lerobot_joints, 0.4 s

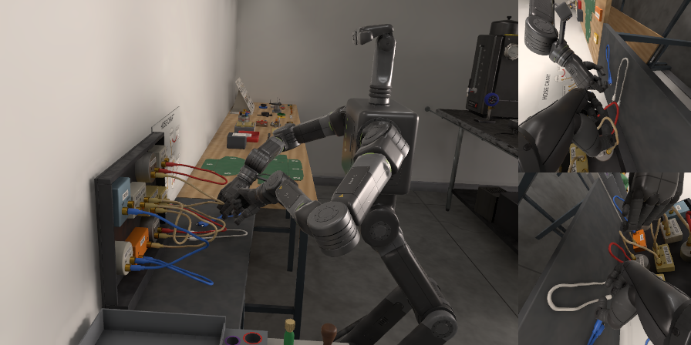R joints 62 36 -84 110 38 -51 2, 458 -39 889, 40 -13 -91, 30 95 0, 10, tips 18 30 106, 17 65 108, 7 43 75, -10 40 66, -21 39 60. L joints 48 55 -72 131 22 -47 -11, 422 118 945, 71 11 -70, -15 99 0, 10, tips 17 -29 106, 18 -65 108, 7 -44 74, -10 -40 66, -21 -39 60. Torso joints 347. Base. Camera 309 1445 1513, 3 -96 -29, -100 -4 4
{"right_j1.pos": 61.8, "right_j2.pos": 36.3, "right_j3.pos": -84.3, "right_j4.pos": 109.7, "right_j5.pos": 38.4, "right_j6.pos": -50.5, "right_j7.pos": 1.8, "right_grip.pos": 10, "right_thumb_x.pos": 17.9, "right_thumb_y.pos": 29.5, "right_thumb_z.pos": 105.9, "right_index_x.pos": 17.5, "right_index_y.pos": 64.9, "right_index_z.pos": 107.9, "right_middle_x.pos": 6.6, "right_middle_y.pos": 43.2, "right_middle_z.pos": 74.5, "right_ring_x.pos": -9.6, "right_ring_y.pos": 40.1, "right_ring_z.pos": 65.7, "right_little_x.pos": -21.0, "right_little_y.pos": 39.3, "right_little_z.pos": 59.7, "left_j1.pos": 47.6, "left_j2.pos": 55.3, "left_j3.pos": -71.8, "left_j4.pos": 130.8, "left_j5.pos": 22.1, "left_j6.pos": -47.3, "left_j7.pos": -11.2, "left_grip.pos": 10, "left_thumb_x.pos": 17.3, "left_thumb_y.pos": -29.1, "left_thumb_z.pos": 106.2, "left_index_x.pos": 17.9, "left_index_y.pos": -64.6, "left_index_z.pos": 107.9, "left_middle_x.pos": 6.5, "left_middle_y.pos": -43.6, "left_middle_z.pos": 74.4, "left_ring_x.pos": -9.6, "left_ring_y.pos": -40.2, "left_ring_z.pos": 66.4, "left_little_x.pos": -21.4, "left_little_y.pos": -38.8, "left_little_z.pos": 59.9, "t1.pos": 347.4, "forward.pos": 0.0, "left.pos": 0.0, "turn_left.pos": 0.0}

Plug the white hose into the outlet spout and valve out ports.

{"right_j1.pos": 67.7, "right_j2.pos": 37.6, "right_j3.pos": -91.4, "right_j4.pos": 104.2, "right_j5.pos": 47.0, "right_j6.pos": -35.1, "right_j7.pos": -18.1, "right_grip.pos": 10, "right_thumb_x.pos": 17.5, "right_thumb_y.pos": 29.0, "right_thumb_z.pos": 106.0, "right_index_x.pos": 17.2, "right_index_y.pos": 65.4, "right_index_z.pos": 107.8, "right_middle_x.pos": 6.6, "right_middle_y.pos": 43.6, "right_middle_z.pos": 74.2, "right_ring_x.pos": -9.7, "right_ring_y.pos": 40.0, "right_ring_z.pos": 65.7, "right_little_x.pos": -20.7, "right_little_y.pos": 39.4, "right_little_z.pos": 59.8, "left_j1.pos": 45.1, "left_j2.pos": 46.9, "left_j3.pos": -70.9, "left_j4.pos": 129.9, "left_j5.pos": 14.2, "left_j6.pos": -57.9, "left_j7.pos": -5.2, "left_grip.pos": 10, "left_thumb_x.pos": 17.4, "left_thumb_y.pos": -28.9, "left_thumb_z.pos": 106.3, "left_index_x.pos": 17.4, "left_index_y.pos": -64.4, "left_index_z.pos": 107.7, "left_middle_x.pos": 6.6, "left_middle_y.pos": -43.7, "left_middle_z.pos": 74.1, "left_ring_x.pos": -9.7, "left_ring_y.pos": -39.6, "left_ring_z.pos": 66.4, "left_little_x.pos": -20.4, "left_little_y.pos": -38.9, "left_little_z.pos": 60.0, "t1.pos": 346.9, "forward.pos": 0.0, "left.pos": 0.1, "turn_left.pos": 0.0}
